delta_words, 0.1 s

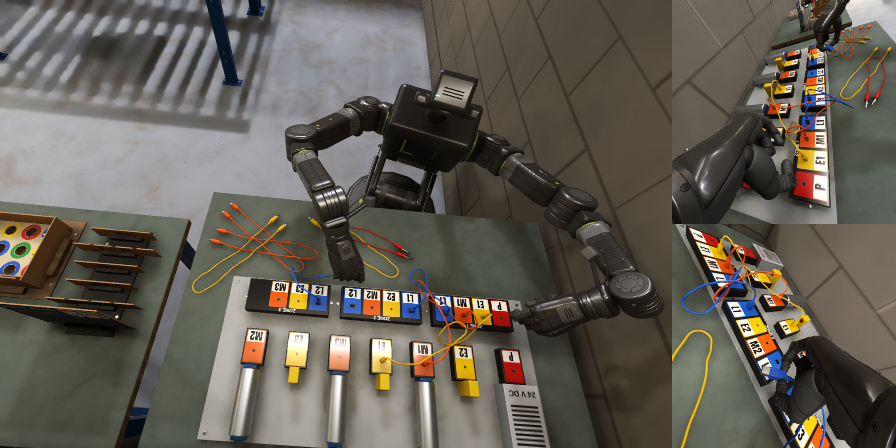R 94 810 290, -2 100 -4, 47 -3 -88, 2, tips 19 34 106, 22 57 109, 7 45 62, -10 43 56, -22 41 51. L 515 758 188, -12 96 24, 90 0 44, 12, tips 17 -27 107, 18 -66 108, 7 -44 74, -10 -40 66, -21 -39 59. Base. Camera 1742, 7 88 47, 100 -8 0

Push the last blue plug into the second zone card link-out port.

R up 12 near 7 tipnear 4 ccw 7 tipleft 6 close 2t502511494i499488493m500500500r500500500l501500501 L right 0 open 1t500500500i500500500m500500500r500499499l500500500 B500500500
